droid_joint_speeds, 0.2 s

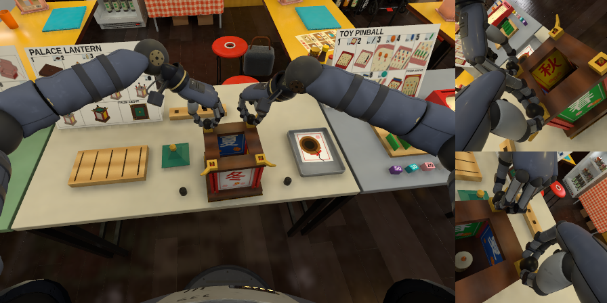R joints 67 38 -74 100 64 -59 15, 558 -68 217, 0 0 -100, 69 73 -1, 17, tips 14 30 124, 24 60 125, 6 64 125, -10 40 63, -21 39 57. L joints 74 34 -81 86 102 -61 -45, 543 61 218, 0 0 -100, -1 100 0, 17, tips 18 -32 124, 24 -65 125, 6 -64 125, -10 -40 61, -21 -40 55. Torso joints 794. Base. Head 0 56. Camera 121 1 694, 56 0 -83, 0 -100 0

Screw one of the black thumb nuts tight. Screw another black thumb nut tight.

[-0.15, -0.22, 0.05, 0.39, -1.39, -0.94, 2.39, 0.98, 0.002, 0.007, -0.003, 0.000, 0.000, 0.000, 0.000, -0.006, -0.002, 0.000, 0.000, -0.006, 0.000, 0.005, -0.006, 0.02, -0.55, 0.18, -0.96, 0.57, -1.22, -2.02, 0.98, 0.000, -0.011, -0.004, -0.001, 0.008, -0.004, 0.001, 0.010, -0.005, 0.000, 0.000, -0.013, 0.001, -0.001, -0.005, -0.002, 0.000, 0.000, 0.00, 0.00, 0.00]
